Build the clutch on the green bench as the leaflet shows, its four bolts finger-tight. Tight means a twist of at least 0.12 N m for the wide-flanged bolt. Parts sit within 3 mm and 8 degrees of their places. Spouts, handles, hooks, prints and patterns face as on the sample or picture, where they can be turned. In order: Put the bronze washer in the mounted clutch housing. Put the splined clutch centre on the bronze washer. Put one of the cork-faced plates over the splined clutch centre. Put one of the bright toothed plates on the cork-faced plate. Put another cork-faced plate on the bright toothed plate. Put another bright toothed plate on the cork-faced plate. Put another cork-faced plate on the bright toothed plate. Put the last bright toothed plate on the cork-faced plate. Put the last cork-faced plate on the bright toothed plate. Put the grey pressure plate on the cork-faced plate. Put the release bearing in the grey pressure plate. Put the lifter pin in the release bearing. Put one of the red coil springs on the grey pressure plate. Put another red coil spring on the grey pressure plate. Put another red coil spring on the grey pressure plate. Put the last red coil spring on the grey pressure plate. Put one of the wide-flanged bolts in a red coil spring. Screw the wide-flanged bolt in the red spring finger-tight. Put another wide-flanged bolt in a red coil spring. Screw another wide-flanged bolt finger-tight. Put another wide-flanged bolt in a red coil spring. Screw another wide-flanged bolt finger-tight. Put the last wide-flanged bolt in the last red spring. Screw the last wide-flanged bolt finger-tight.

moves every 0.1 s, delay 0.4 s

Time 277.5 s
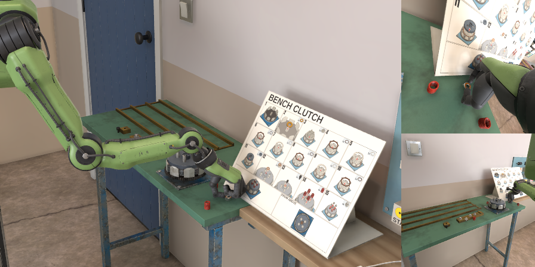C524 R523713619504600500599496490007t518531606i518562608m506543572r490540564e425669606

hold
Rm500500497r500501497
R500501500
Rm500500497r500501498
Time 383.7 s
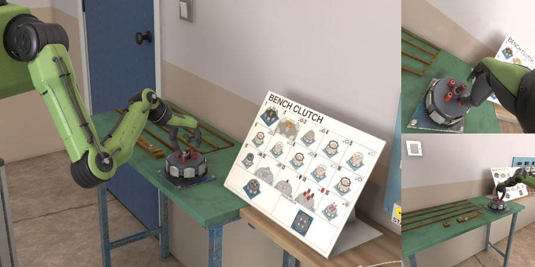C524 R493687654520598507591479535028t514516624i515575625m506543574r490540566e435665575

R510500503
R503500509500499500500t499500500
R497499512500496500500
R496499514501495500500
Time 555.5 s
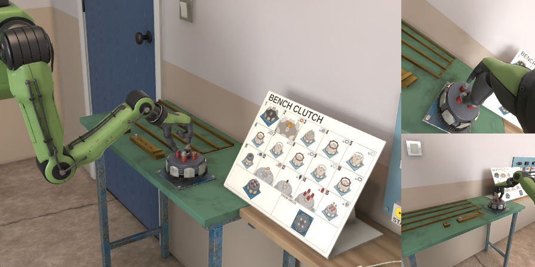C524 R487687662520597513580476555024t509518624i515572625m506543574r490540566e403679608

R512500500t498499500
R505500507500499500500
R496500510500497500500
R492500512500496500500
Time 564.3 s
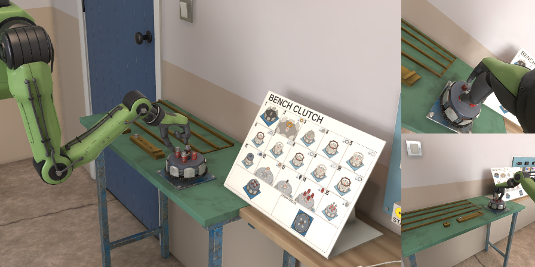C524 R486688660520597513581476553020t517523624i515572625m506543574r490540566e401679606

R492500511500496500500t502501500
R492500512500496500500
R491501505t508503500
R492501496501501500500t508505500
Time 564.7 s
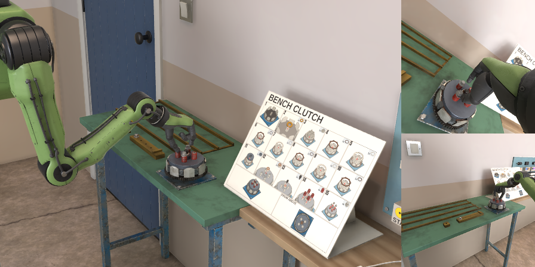C524 R489688659520597512582476551021t513521624i515572625m506543574r490540566e405679605

R499501488501503500500
R507500485500505500500t500501500
R512500491t498499500
R512500500500502500500t498499500
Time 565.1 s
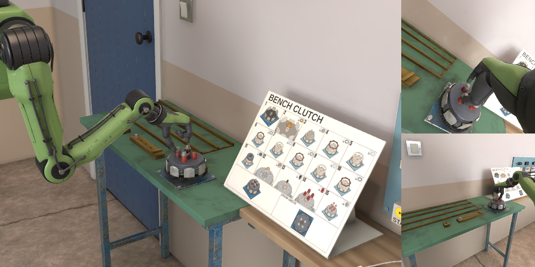C524 R486688662520597513580476555023t514520624i515572625m506543574r490540566e402679609

R505500507500499500500
R496500510500497500500
R492500512500496500500
R492500512500496500500t505502500
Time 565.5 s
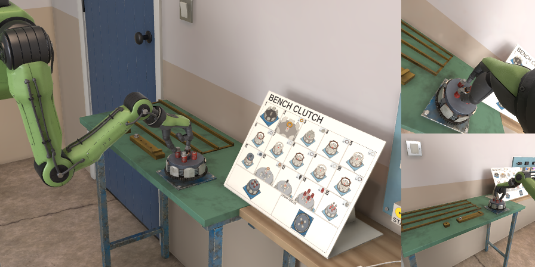C524 R488688657521597512583476551020t516523624i515572625m506543574r490540566e403679604

R492500505t507504500
R492501496500500500500t506506500
R496501490500502500500t502503500
R500500490501503500500t499500500
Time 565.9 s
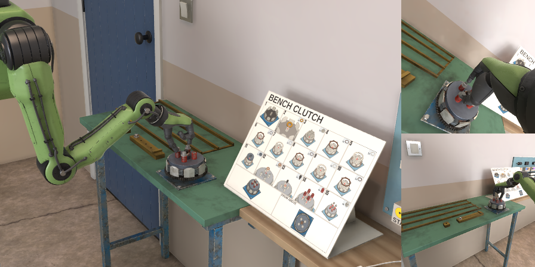C524 R488688661520597513581476554023t509519624i515572625m506543574r490540566e403679607

R502500494
hold
hold
hold
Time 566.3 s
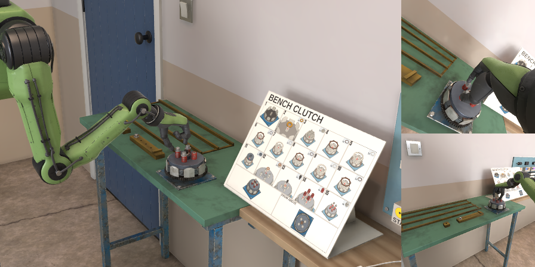C524 R485688660520597513581476554019t517523624i515572625m506543574r490540566e400679607

R500500499497499504500t500503500i500496500
R500501500494499509500t500504500
R500501501494499509500i500496500
R500501500495499507500t499500500i500499500
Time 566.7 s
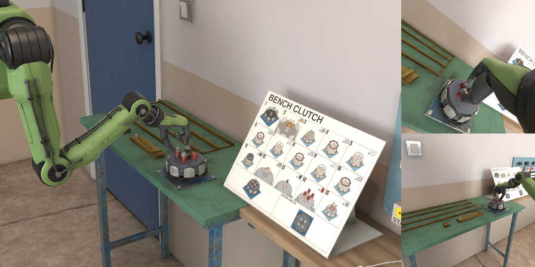C524 R485688659520597513582476553020t515523624i515572625m506543574r490540566e401680605

R499501499496499506500t500510498i501490498m500500499r500500499
R500501500496500506500t500502500i500497500m500501500r500500501
R500501500497500505500t501508498i501492498m500500499r500501500
R500501500497499505500t502518494i503483494m500500497r500500498
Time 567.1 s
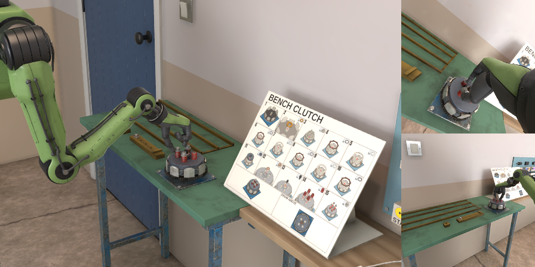C524 R485688659511599507583486555015t516526624i515568625m506543574r490540566e406679608

R500502500t499497501i499503501m500500501r500500501
R500502500499500501500i498508502r500500501
R500502500t499491502i498509502m500500502
Rt500496501i500503501
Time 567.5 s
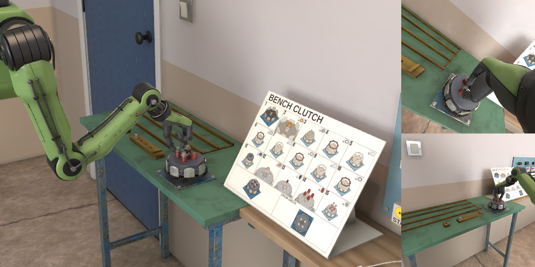C524 R485689658503600502583496556007t515531623i516562624m506544574r490540566e410678610

Rt500499500
Ri500499500
R500500501499499500500t500504500i500496500
R500500502498495498500t501508499i501492498m500500499r500500499
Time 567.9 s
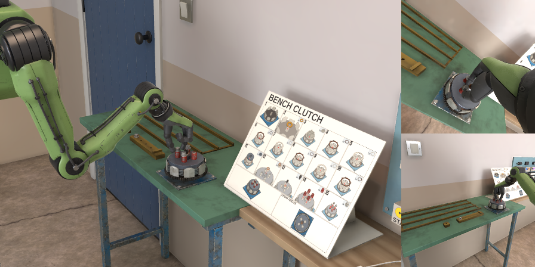C524 R485689658500600500583500556011t515529624i515566625m506544574r490540566e412677611

R500499502496491496500t500503500i500497500m499500500r500499500
R499499502495490495500r500500501
R499500502495489495500m500500501r500500501
R499501501495490495500
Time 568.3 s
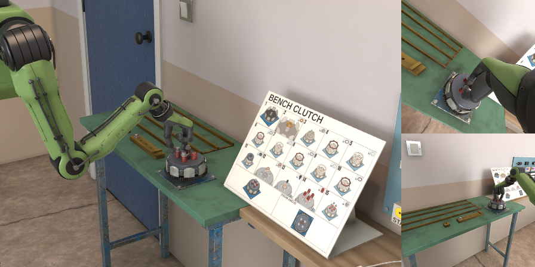C524 R485690658500600499582500557009t515530624i515564626m506543574r490540566e412677611

R499500501496491495500
R499500501498494497500
hold
hold
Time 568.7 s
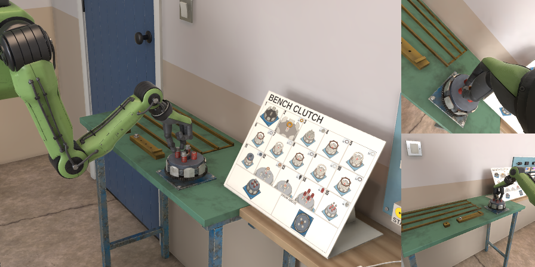C524 R485689659508599493572499569007t515531624i516562626m506543574r490540567e411677612

R500500500500500500500i500494500
hold
Ri501493500
Rt501505499i501494498m500500499r500500499
Rt501509498i502492497m500500497r500500497
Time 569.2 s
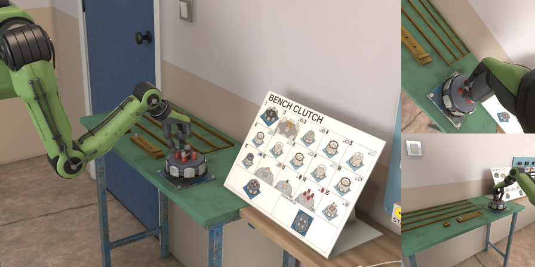C524 R485689659513599491567498574007t515531624i515562626m506543575r490540567e410677612

Ri501493497
Rt501510498i501492498m500500497r500500497
Rt501510497i501490497m500500497r500500497
Rt501511497i502489496m500500497
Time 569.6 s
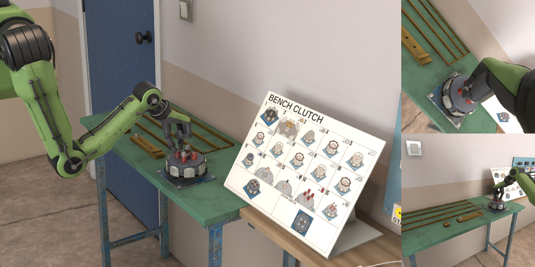C524 R485689659513599491567498574005t515531624i516558627m506543574r490540566e410677613

Rt501512497i502487496m500500497r500501498
Rt501513496i502487495m500500497r500501498
Rt501515496i502486495m500500497r500501498
Rt502516495i503485494r500501498
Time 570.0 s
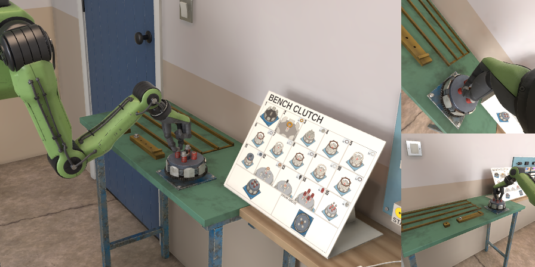C524 R485689659513599491567498574002t515533624i516557626m506544571r490540562e410677613

Rt502517495i503484494m500501498r500501498
Rt502518494i503483493m500501498r500501498
hold
hold
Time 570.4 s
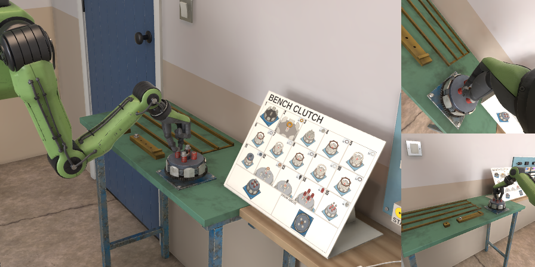C524 R485689659513599491567498574002t515533624i516557626m506544566r490541559e410677612

Rm500500498r500501499
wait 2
Rt501509497i502491497m500500502r500499501
Rt500496500i500504500m500500503r500499502
Rt498495500i501504500m500500504r500499503
Rt495497500i505503500r500500503
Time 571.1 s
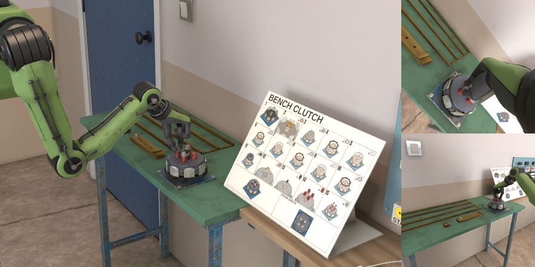C524 R485689659513599491567498574002t515534624i516556626m507545563r490543556e410677612

Rt491501500i508499500m500500502
Rt490505500i509495500m500500502r500500502
Rt494507500i506494500
Rt502509499i500491498
Rt510513498i495486495m500500501r500500501
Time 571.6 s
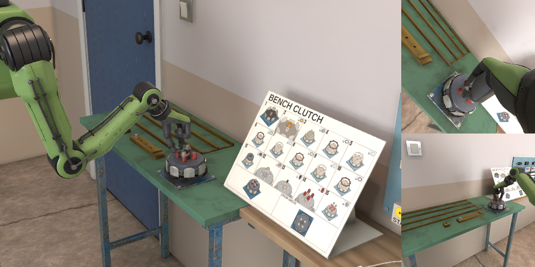C524 R485689659513599491567498574008t513530624i518560626m507545567r490542559e410677612

Rt513515497i493482493
Rt514510498i494487495m500500501
Rt514511498
Rt513512497i495489495m500500501
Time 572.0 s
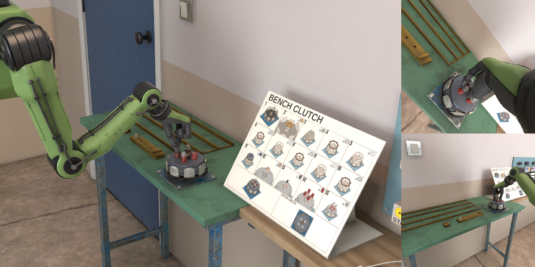C524 R485689659513599491567498574000t505537624i527555626m507545569r490542561e410677612

Rt513515495i497488494r500499501
Rt512517494
Rt511518493
Rt510519493i499485494
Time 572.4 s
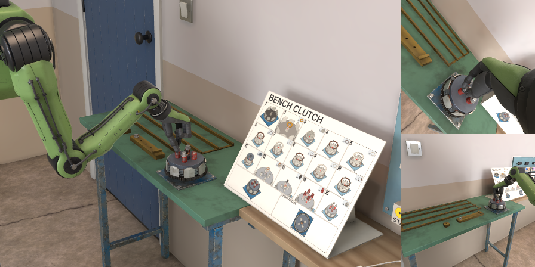C524 R485689659513599491567498574000t509536625i523552625m506545570r490542562e410677613

R500502499i499484493
hold
Rt502499499i500502500
Rt501496499i500505500
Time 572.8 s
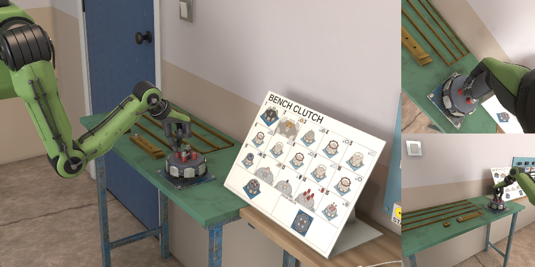C524 R485689659513599491567498574000t512534625i520554625m506545570r490541563e410677613

Rt500495500i499505500
Rt496497500i502504500
Rt492500500i507500500
Rt489504500i511496500
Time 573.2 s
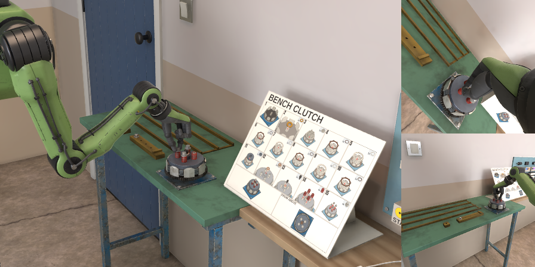C524 R485689659513599491567498574002t516534625i516556626m506545570r490541563e410677613

Rt490506500i509494500
Rt498508500i503493499
Rt507512499i496488497
Rt513515497i493483494
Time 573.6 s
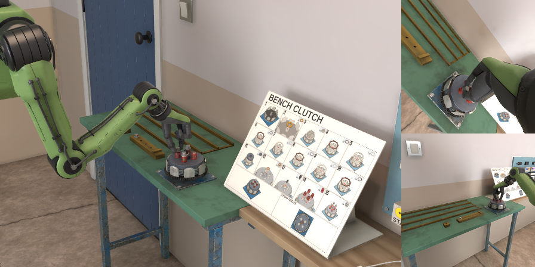C524 R485689659513599491567498574008t512530625i519561626m507545571r490541563e410677612

Rt515510498i494486495
hold
Rt513511497
Rt512513495i496488494
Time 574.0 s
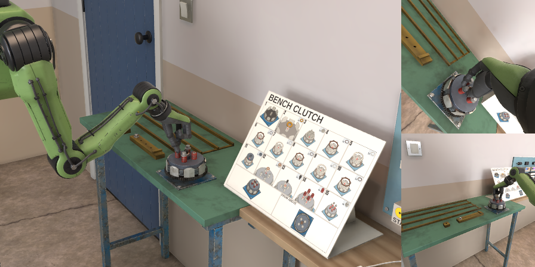C524 R485689659513599491567498574000t505538625i527554626m507545571r490541563e410677612

Rt512515495
Rt512516494i497487493
Rt511518493
Ri498485493
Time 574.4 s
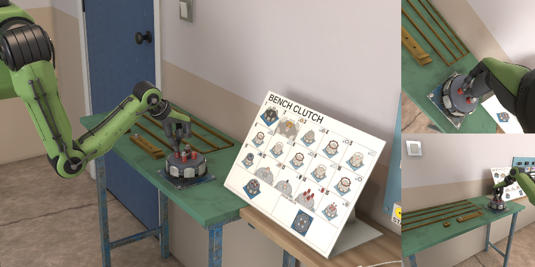C524 R485689659513599491567498574000t510536625i523551625m507545571r490541563e410677613

Rt510519493
Rt505499500i497503501
Rt503497500i499505501
Rt502495500i499506500
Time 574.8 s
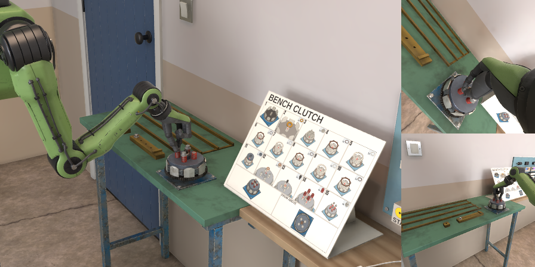C524 R485689659513599491567498574000t511535625i521553625m507545571r490541563e410677613

Rt499496500i501504500
Rt494499500i505502500
Rt490503500i509498500
Rt489506500i510495500
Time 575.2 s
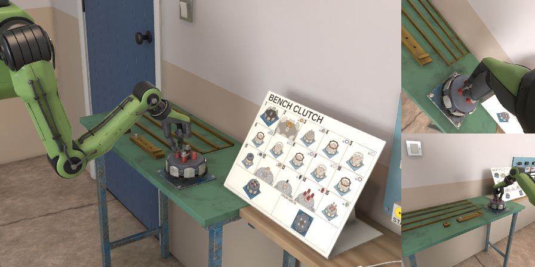C524 R485689659513599491567498574004t515533625i516557626m507545571r490541563e410677613

Rt495507499i506493499
Rt503510499i499490498
Rt511514498i494485495
Rt513515497i493482494
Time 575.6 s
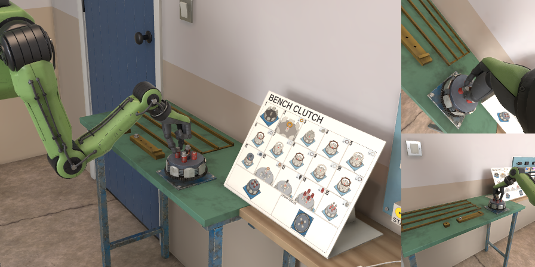C524 R485690659513599491567498574008t509530625i521561626m507545571r490541563e410677612

Rt515510498i495488495
Rt514510497i496490495
Rt514511497i496489495
Rt514513495i497488494
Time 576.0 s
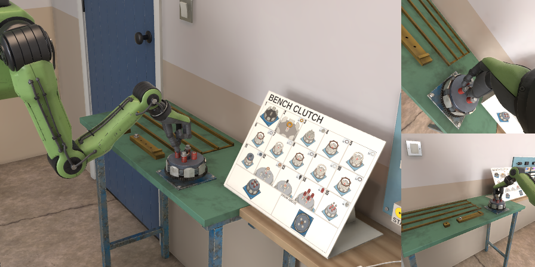C524 R485689659513599491567498574000t506538625i525553626m507545571r490541563e410677612

Rt513515495i497487494
Rt512517494i498485493
Rt511518493
hold
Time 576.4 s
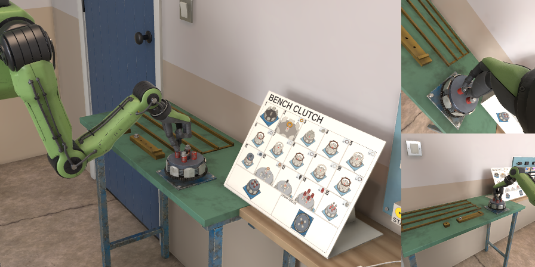C524 R485689659513599491567498574000t508536625i522552625m507545571r490541563e410677613

hold
Rt504498500i499503500
Rt503495500i498506500
Rt502495500i499506500
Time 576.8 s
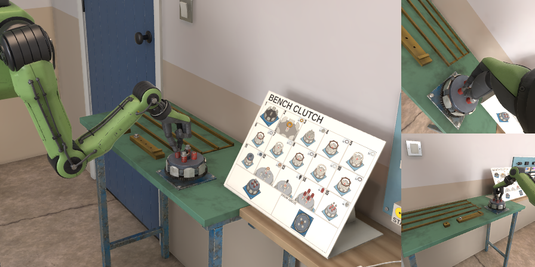C524 R485689659513599491567498574000t512535625i517555626m507545571r490541563e410677613

Rt497497500i503503500
Rt492501500i508499500
Rt489505500i510496500
Rt492507500i508494500
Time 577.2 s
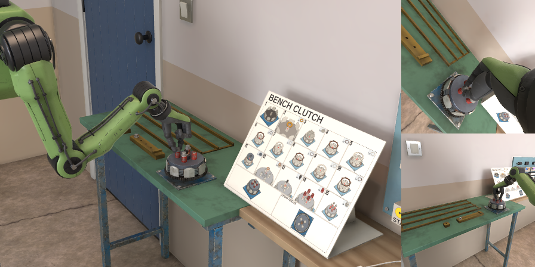C524 R485689659513599491567498574004t515532625i516558626m507545571r490541563e410677613

Rt499509500i501492499
Rt508513498i495487496
Rt513515497i493482494
Rt515510498i494486495
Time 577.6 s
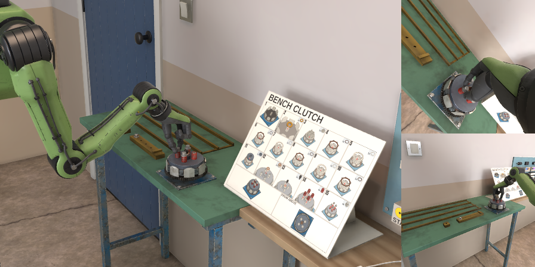C524 R485689659513599491567498574006t507531625i524559626m507545571r490541563e410677612

Ri496490496
Rt514511497i496489495
Rt513514495i498488494
Rt513515494
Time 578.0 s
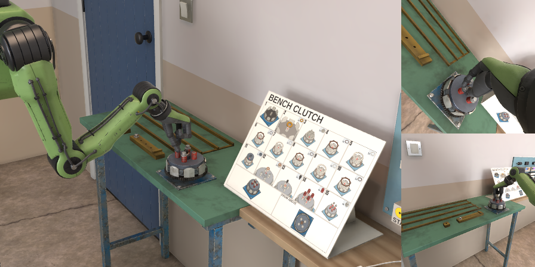C524 R485689659513599491567498574000t507539625i524551625m507545571r490541563e410677612

Rt512517494i498486493
Rt511517494i498484493
Rt510518493
hold
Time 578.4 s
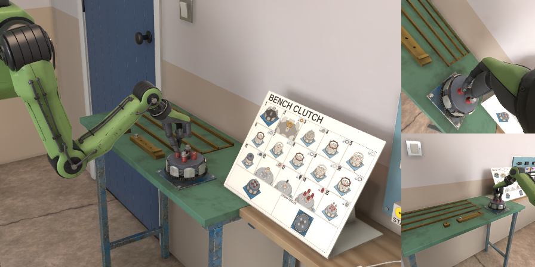C524 R485689659513599491567498574000t510536625i521553626m507545571r490541563e410677613

Rt504498500i495503500
Rt504495500i495506500
Rt504495500i496506500
Rt499497500i501504500
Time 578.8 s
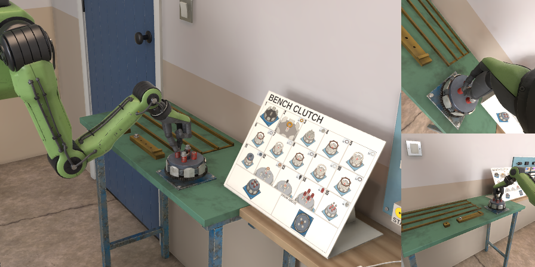C524 R485689659513599491567498574000t512535625i520554626m507545571r490541563e410677613

Rt493500500i506501500
Rt489503500i510497500
Rt489506500i509494500
Rt496507500i504493499
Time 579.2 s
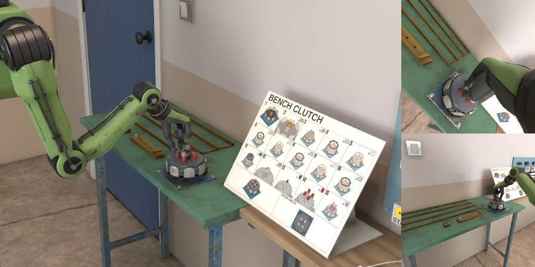C524 R484689659513599491567498574006t516531625i516559626m507545571r490541563e410677612

Rt505511499i497489497
Rt512515497i493484494
Rt513515496i493482493
Rt515510498i496489496
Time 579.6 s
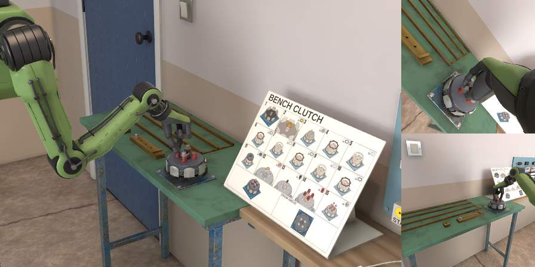C524 R485689659513599491567498574004t505532625i526558626m507545571r490541563e410677612

Rt514511497i498490496
Rt513514496
Rt511516494i498487494
Ri498485493
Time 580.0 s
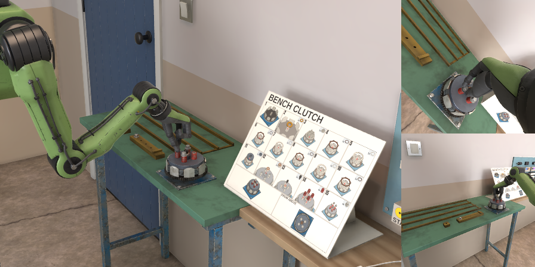C524 R485689659513599491567498574000t507537625i522553625m507545571r490541563e410677613

Rt509518493
hold
Ri502483493
Rt506519493
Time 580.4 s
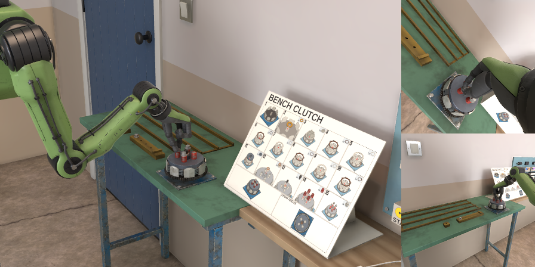C524 R485689659513599491567498574000t512535625i520554626m507545571r490541563e410677613

Rt501497500i498503500
Rt501494500i498506500
Rt500495500
Rt495498500i504503500
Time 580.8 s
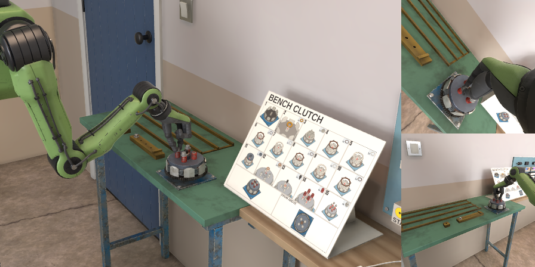C524 R485689659513599491567498574001t515535625i517555626m507545571r490541563e410677612

Rt490502500i508498500
Rt488505500i510495500
Rt493506500i507494500
Rt501509499i500491498
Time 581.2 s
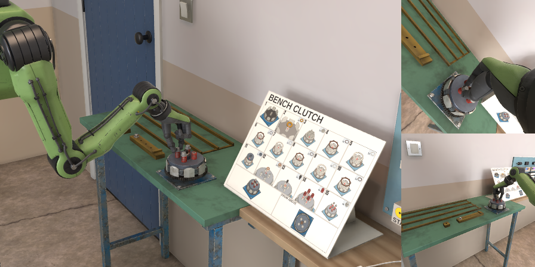C524 R484689659513599491567498574008t516530625i516560626m507545571r490541563e410677612

Rt510514498i495485496
Rt514516496i493482493
Rt515510498i495487495
hold
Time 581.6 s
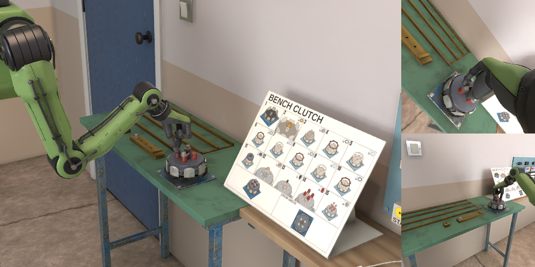C524 R485689659513599491567498574003t504534625i527557626m507545571r490541563e410677612

Rt514511497i496489495
Rt513513496i496488494
Rt513515495
Rt513516494i496487493
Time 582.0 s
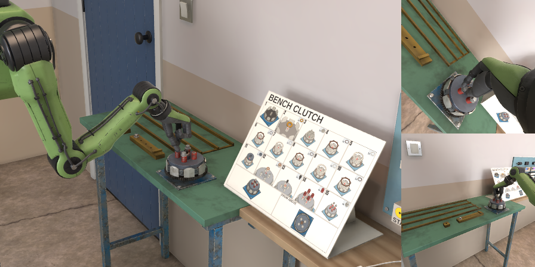C524 R485689659513599491567498574000t507538625i524551625m507545571r490541563e410677613

Rt512517494i496486493
Rt512517493
Rt511518493
Rt504498500i496504500
